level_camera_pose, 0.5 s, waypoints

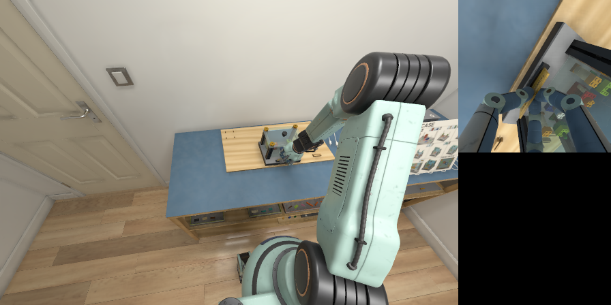R 309 691 484, -5 95 30, -14 -31 94, 0, tips 0 -9 146, 5 4 146, -7 4 146. Base. Head -7 53. Camera 764, 0 80 60, 100 0 0
R577673371495595530486469594000t500500500i500500500m500500500 B500500500 E500500

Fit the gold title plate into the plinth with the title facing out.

R577673373494595530487469594000t500512494i488492492m513492491
